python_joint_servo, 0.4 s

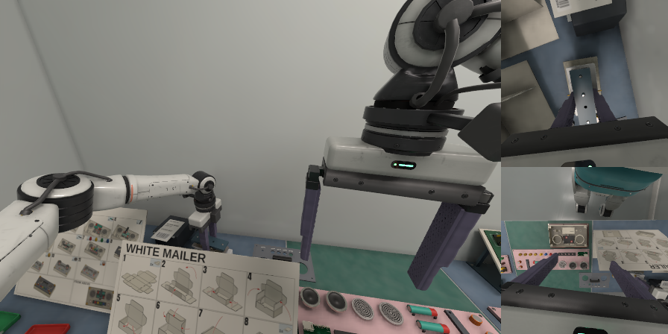R joints 129 24 -93 98 -53 97 -104, 367 -63 1179, 0 0 -100, 0 100 0, 128. L joints 94 39 -112 67 -79 74 114, 572 313 883, 0 1 -100, 100 -3 0, 39. Torso joints 383. Base. Camera 158 27 1390, 88 28 -38, 30 -95 0
right.servo_j([2.247, 0.412, -1.631, 1.712, -0.926, 1.689, -1.818])
right.gripper.move(0.128)
left.servo_j([1.648, 0.675, -1.949, 1.166, -1.386, 1.297, 1.992])
left.gripper.move(0.039)
torso.move(0.383)
base.move(0.000, 0.000, 0.000)

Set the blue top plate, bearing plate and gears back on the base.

left.servo_j([1.640, 0.675, -1.949, 1.163, -1.386, 1.289, 1.988])
left.gripper.move(0.056)
